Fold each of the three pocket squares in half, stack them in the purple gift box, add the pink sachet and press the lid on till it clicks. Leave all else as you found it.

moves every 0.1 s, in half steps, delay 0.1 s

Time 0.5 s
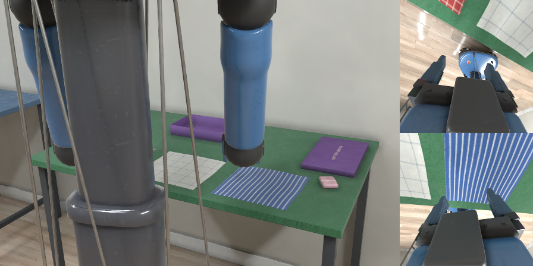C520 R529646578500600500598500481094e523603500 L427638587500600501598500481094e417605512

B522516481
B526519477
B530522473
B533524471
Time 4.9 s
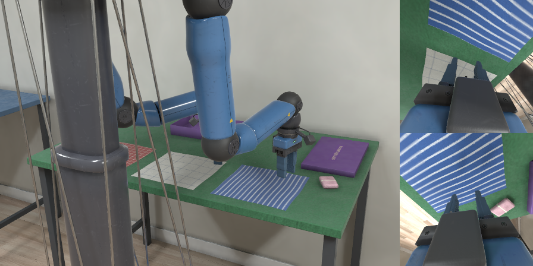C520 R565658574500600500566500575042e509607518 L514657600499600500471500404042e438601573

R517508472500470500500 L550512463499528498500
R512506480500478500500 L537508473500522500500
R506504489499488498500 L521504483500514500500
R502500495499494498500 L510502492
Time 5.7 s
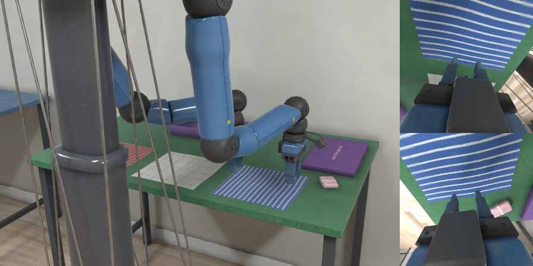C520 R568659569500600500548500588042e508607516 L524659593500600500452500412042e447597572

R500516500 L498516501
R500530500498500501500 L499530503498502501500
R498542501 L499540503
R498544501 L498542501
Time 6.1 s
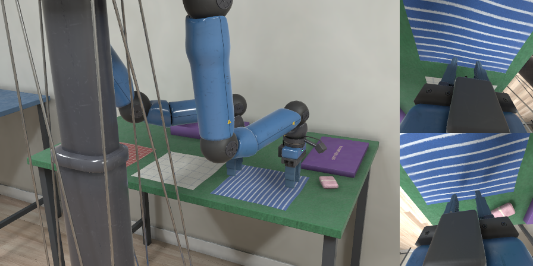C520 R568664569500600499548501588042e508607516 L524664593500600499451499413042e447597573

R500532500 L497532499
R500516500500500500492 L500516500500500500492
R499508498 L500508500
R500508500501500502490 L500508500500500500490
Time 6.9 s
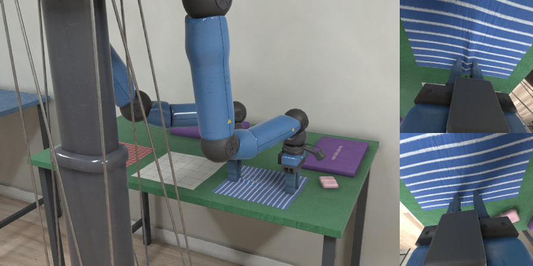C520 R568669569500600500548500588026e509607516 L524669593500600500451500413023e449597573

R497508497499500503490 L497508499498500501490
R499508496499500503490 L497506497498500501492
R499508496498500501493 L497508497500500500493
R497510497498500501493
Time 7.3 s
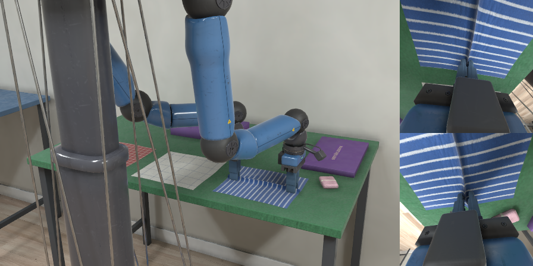C520 R568669569500600500548500588007e509607516 L524669593500600500452500413004e449597573

L497508499498500501495
hold
hold
R500498500501500502500 L501496502500500500500
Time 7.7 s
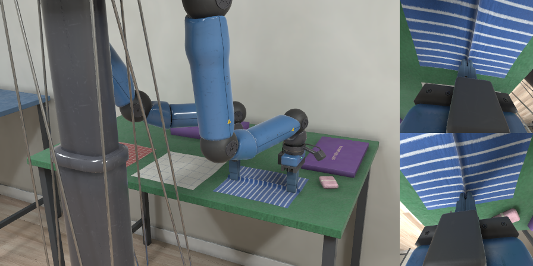C520 R568669569500600499548500588004e509607516 L524669593500600500451500413002e448597573

R501482504 L502480506502500499500
R507452512504500499495 L506452510504500499500
R509426518507500495500 L508428516506500498500
R511412524509500495500 L511412524509500495500
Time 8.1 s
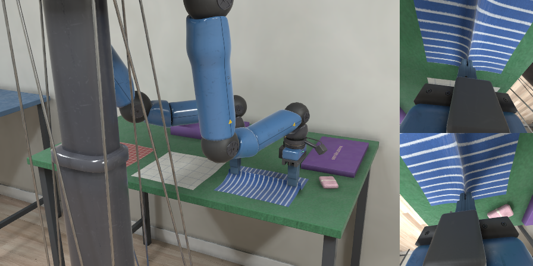C520 R569662571501600502548498588003e509607516 L525662595501600501452502413002e448597573

R516408530510500494500 L516408530510500494500
R525412542514500492500 L523412543514500492500
R532418556518500491500 L531418557520500490500
R535430568522500489500 L535430568522500489500
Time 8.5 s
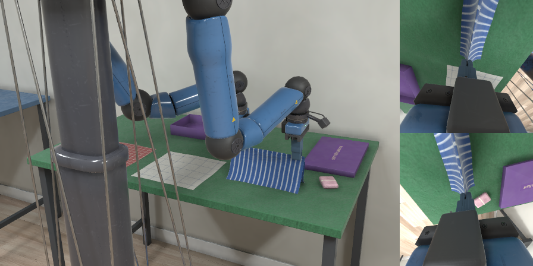C520 R573642579507599511548487587002e512606519 L529642603507599511452513413002e449596574

R531438576522500489500 L531438576522500489500
R522452584520500490500 L522452584520500490500
R511466590516500492500 L511468590516498492500
R499482597510500494500 L499482597512498493500
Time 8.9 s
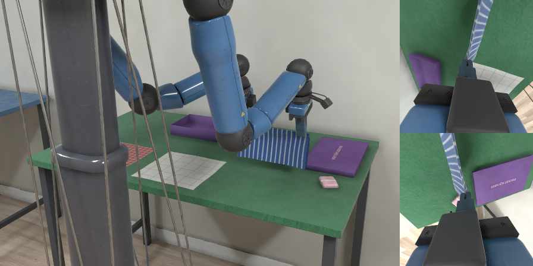C520 R580630596514596526546471584002e519604527 L535630620514596526454529416002e454593578

R492494602509500495500 L490492602509500495500
R488498603507500495500 L488498603507500495500
R488496603507500497500 L488498603507500495500
R488496603507500497500 L488498603507500497500
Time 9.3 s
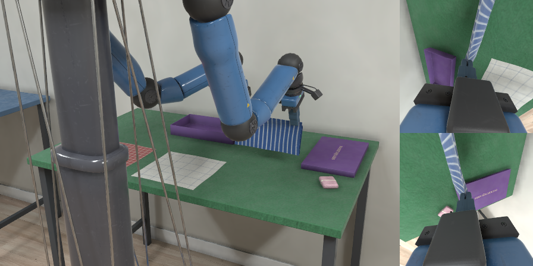C520 R578628619517593531545464582002e523601538 L534628643518593531455536418002e455590586

R488498603507500495500 L488496601507500497500
R488498603507500495500 L488496601507500495500
R488498603507500497500 L488498603507498495500
R488498603507498497500 L488496603507498497500
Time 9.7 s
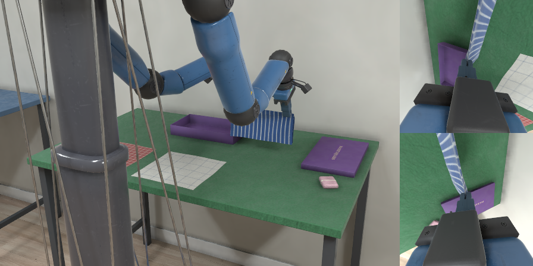C520 R575628642520591536544459580002e526594551 L531628666520591536456541420002e456585596

R488498603507498495500 L488496601506500498500
R491496593505500496500 L489496592505500496500
R492496580506500498500 L490496579505500496500
R493498559 L492498557506500498500
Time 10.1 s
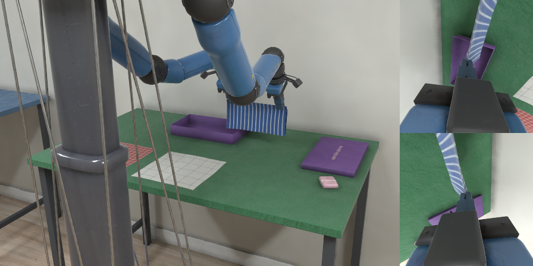C520 R573627664521589539542455579002e528584566 L529627688522589539458545421002e458576608

R496500534504500499500 L496498534
R499498513 L499498515
hold
R501500497 L499498498
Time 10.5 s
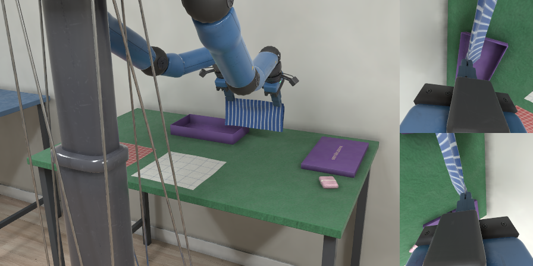C520 R572627671522588541542453578002e528578573 L528627695522589541458546422002e459571614

hold
hold
hold
hold
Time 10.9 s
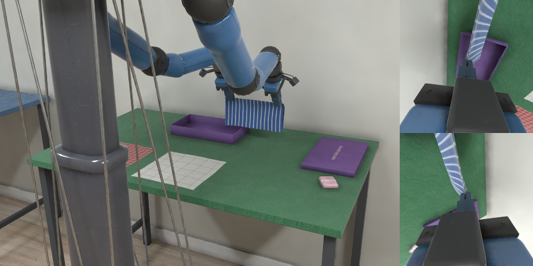C520 R572627671522588541542453578002e528578573 L528627695522589541458547422002e459571614

hold
hold
B500501500
B503507500
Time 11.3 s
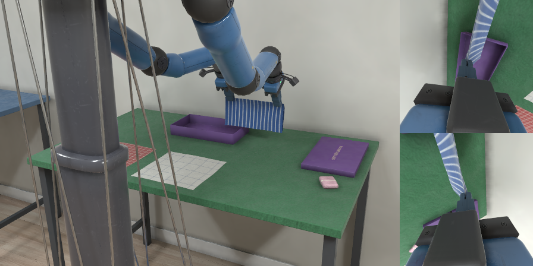C520 R572627671522588541542453578002e528578573 L528627695522589541458547422002e459571614

B508519500
B514532500
B518542501
B522550501
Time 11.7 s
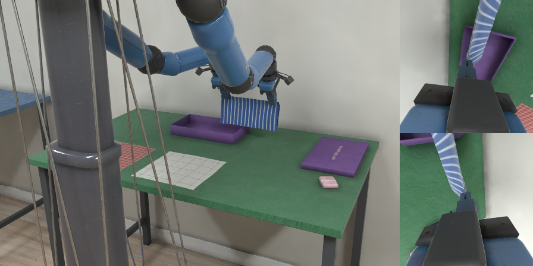C520 R567627678521588542542453577002e523578579 L522627702522588541458547422002e454571620

B524555501
B524555501
B522552501
B520547500
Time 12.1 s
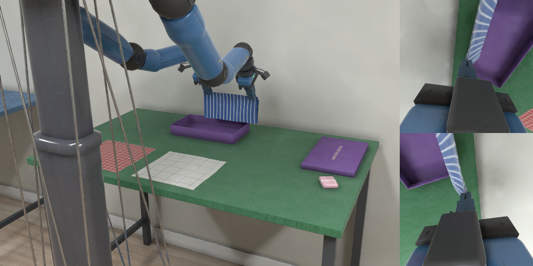C520 R548627701522589541542453578002e507578600 L504628725522589541458546422002e437571640

B517539500
B513528500
B507517500
hold
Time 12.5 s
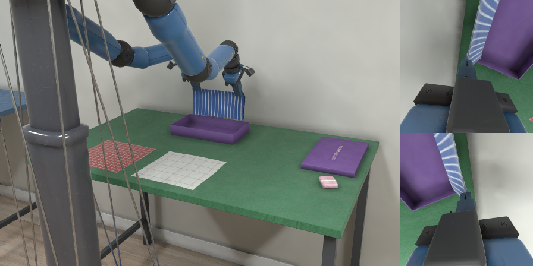C520 R537627715522589541542453578002e495578615 L493627738523589541458546422002e425571656

hold
hold
hold
hold
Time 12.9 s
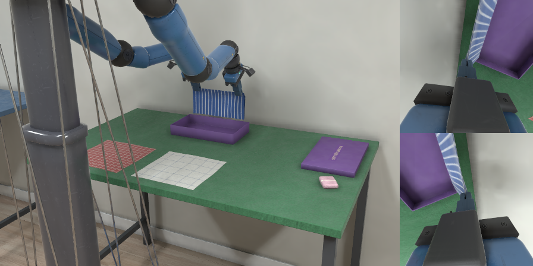C520 R538627713522588542542453578002e494578616 L494627737522588541458547422002e424571656

hold
B500500500
hold
L502496495
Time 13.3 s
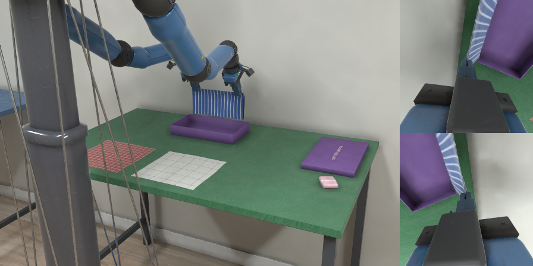C520 R537627714522589541542453578002e494578616 L493627738522589541458546422002e424571656

hold
hold
hold
hold
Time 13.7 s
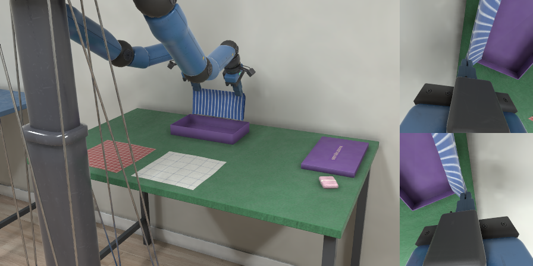C520 R538627713522588541542453578002e494578615 L494627737522588541458547422002e424571656

hold
hold
hold
hold
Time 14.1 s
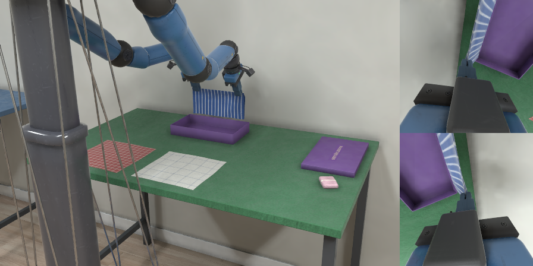C520 R538627714522588541542453578002e494578616 L493627737522589541458546422002e424571656

hold
hold
hold
hold
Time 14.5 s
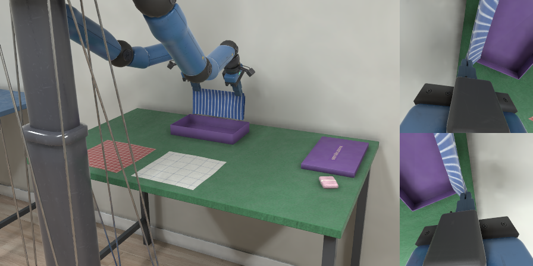C520 R538627714522588541542453578002e494578615 L493627737522589541458546422002e424571656

hold
hold
hold
hold
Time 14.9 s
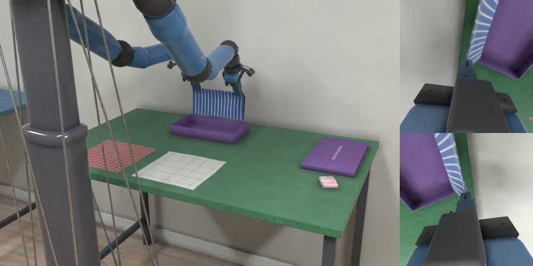C520 R538627714522588541542453578002e494578615 L493627737522589541458547422002e424571656

hold
hold
hold
L500500500
R500508500506500498500 L500508500506500498500
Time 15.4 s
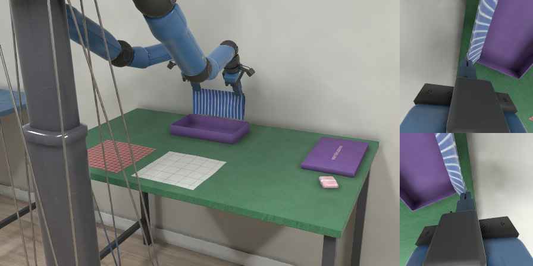C520 R538627714522588541542453578002e494578615 L493627737522589541458546422002e424571656

R498518501509500495500 L498518501510500494500
R494534502515500490500 L494536502515500490500
R491546504521500488500 L493548503521500488500
R487560494520500490500 L489560494520500490500
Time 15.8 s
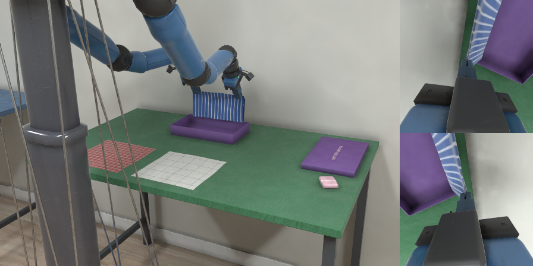C520 R537632714525585547540447575002e492582612 L493632738526585547460553425002e422576653

R485564482514500492500 L486566480514500492500
R478568466503500497500 L480568465504500499500
R474566454494500502500 L476566455493500503500
R474562450486500508500 L472562451486500508500
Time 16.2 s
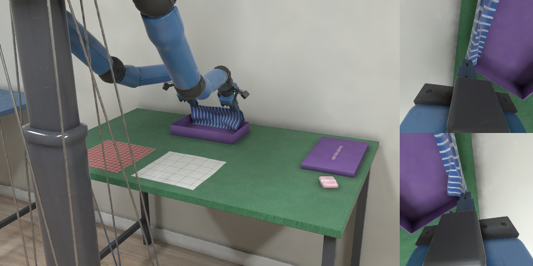C520 R534646710530578554537438569002e488590604 L490646734530578555463562431002e416585647

R473558446479500512500 L471560447479500512500
R470550445473500514500 L472550444473500514500
R471542447470500516500 L470542445470500516500
R472532451470500516500 L472530451470500516500
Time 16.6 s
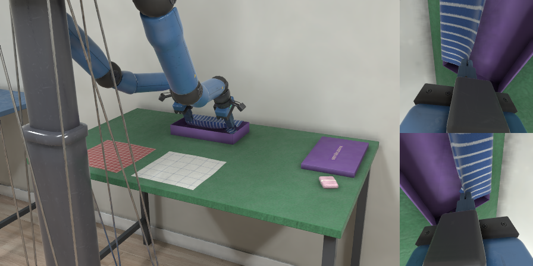C520 R528659699523588542541452577002e486592600 L483659722523588542459548423002e414587644

R476520455472500515522 L476520455472500515522
R483510468479500512500 L483510468478500510500
R490504480488500507500 L490504480488500507500
R495502491493500503500 L494502490493500505500
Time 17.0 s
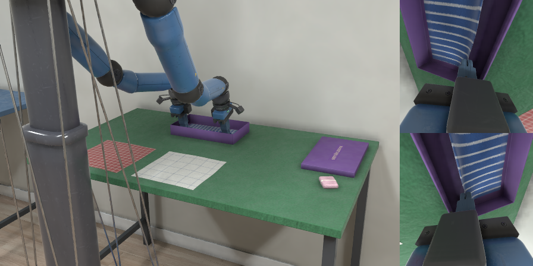C520 R523664689513596524545473585002e487591602 L478664713513596524455527415002e415586645

L499500496
R500498500
hold
hold
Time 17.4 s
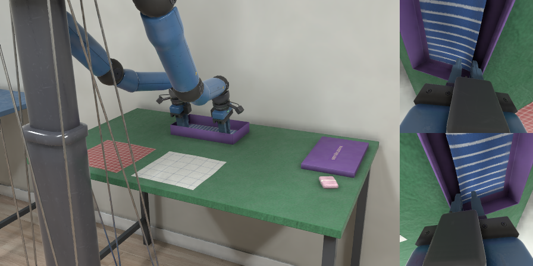C520 R522664688512597521546476586024e487591603 L478664712511597521454524414024e416585646

hold
R500488500 L500486500
R497472499 L497472499
R492454497 L492456497
R484444491 L484444493
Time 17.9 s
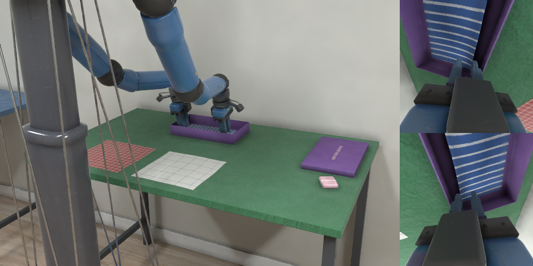C520 R522661688512597521546476586024e487591602 L478661712511597521454524414024e415586645

R466450483498500501500 L466450483498500501500
R446466471495500504504 L446466471496500501504
R426486464495500504500 L426486464494500502500
R413502456494500502506 L413502458493500503506
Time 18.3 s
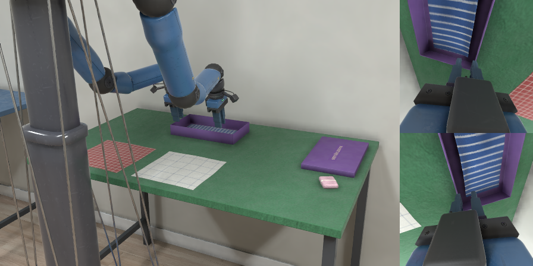C520 R515651684511597520546478586024e483595597 L471651708511597520454523414024e408593639

R407510454493500503500 L407510452493500505500
R407510454493502505500 L405512453493500505500
R407510454493502505500 L405512453493500505500
R407510452493500505504 L407512454493500505504
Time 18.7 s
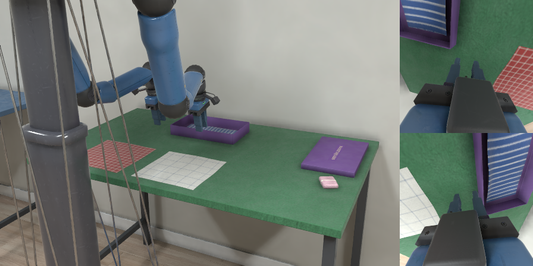C520 R495652675509598515547482587030e475601587 L451652698509598515453517413030e394601629

R407510452493500505500 L407512454493500505500
R407510454493500505500 L407510454493500503500
R407510454493500505500 L407510452493500503500
R406510455493500505504 L407510452493500505504
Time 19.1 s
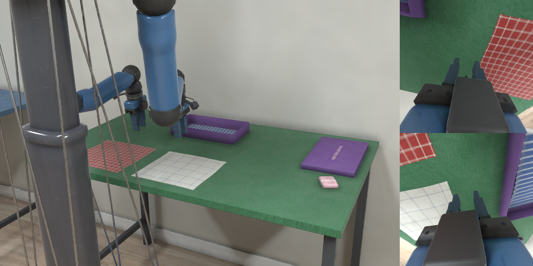C520 R474655664506599510548488587034e469604578 L430655688506599510453512413034e382606616

R407510452493500503500 L407510454493500505500
R407508454493500503500 L407510454493502505500
R407510454493500505500 L407510454493502505500
R408510456493500505504 L408510456493500505504
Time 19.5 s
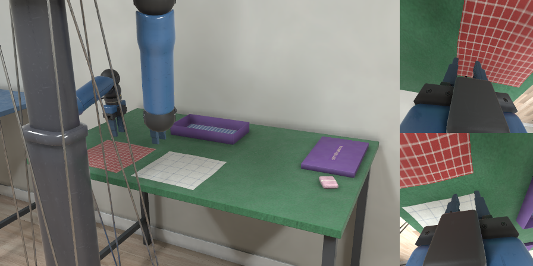C520 R453657654504600505548494588038e465605572 L409657678504600505452506412038e373607603

R417508457495500504500 L416510459495500504500
R428508463495500504500 L428508463495500504500
R447506473495500504500 L447504473
R466502485 L468504484497500503500
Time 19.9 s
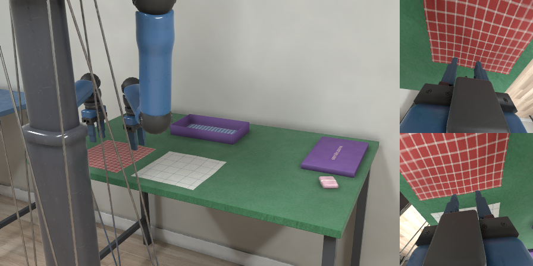C520 R435659644502600501548498588042e463606569 L391659668502600501452502412042e370606591

R484500493 L486502492
hold
L500500500
hold
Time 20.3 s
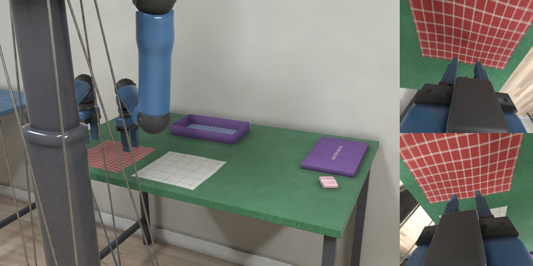C520 R430659642501600500548500588042e462606569 L386659666500600499452500412042e370606588

R500502500 L500502500
R502516499 L500514500
R502530499 L502530499
R504542499499500503500 L502540499
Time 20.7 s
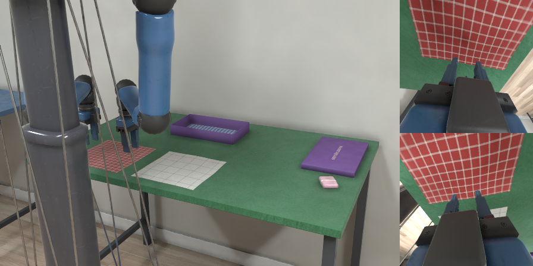C520 R430661642501600500548500588042e462606569 L386661666500600499452500412042e370606588

R504544499 L502544499
R501532497 L502532499
R500514500500500500492 L502514499501500502492
R500508500 L500508500
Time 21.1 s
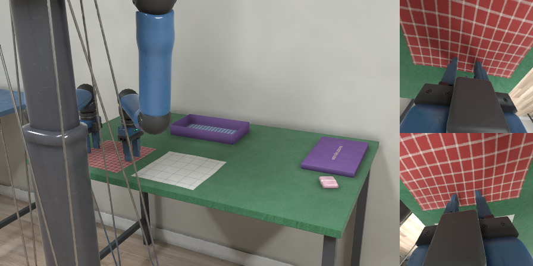C520 R431669642499600499548501588042e462606569 L387669666500600499452500412041e370606588

R500508500500500500490 L500508500500500500490
hold
R500506500498500501490 L500506500499500498490
R500508500498500501490 L500508500499500498490
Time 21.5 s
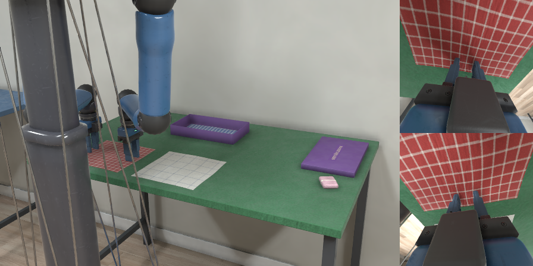C520 R431669642500600500548500588033e462606569 L387669666499600500452500412032e370606588

R499508498500500500490 L500508500498500501490
R499508498500500500490 L500508500498500501490
R499506498498500501493 L500506500500500500490
R502508499498500501493 L500508500
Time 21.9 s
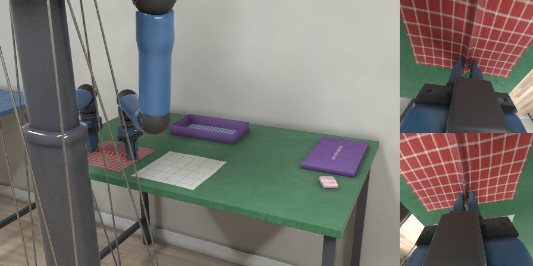C520 R431669642500600500548500588013e462606569 L387669666499600500452500412023e370606589

L500508500499500498493
R502508499500500500495 L500508500497500499493
hold
L500508500500500500495
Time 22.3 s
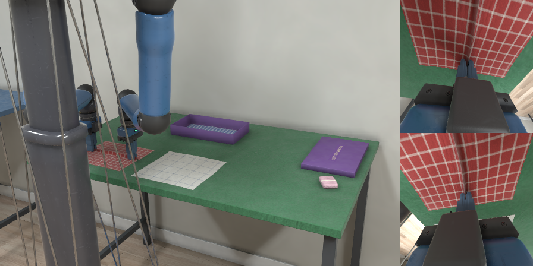C520 R431669642500600500548500588002e462606569 L387669666500600500452500412005e370606588

hold
hold
hold
hold
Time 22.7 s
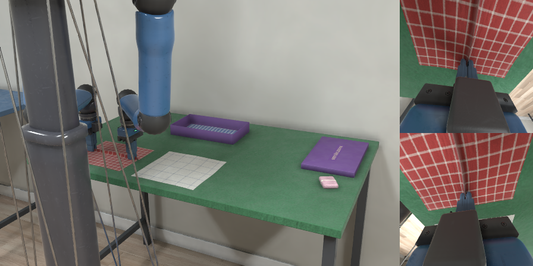C520 R431669642500600500548500588002e462606569 L387669666500600501452500412002e370606588

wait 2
R503496503500500500500 L501496502
R505480507502500499500 L502480506502500499500
R508450514504500499500 L506450515504500499500
R511424517505500496500 L509424518505500496500
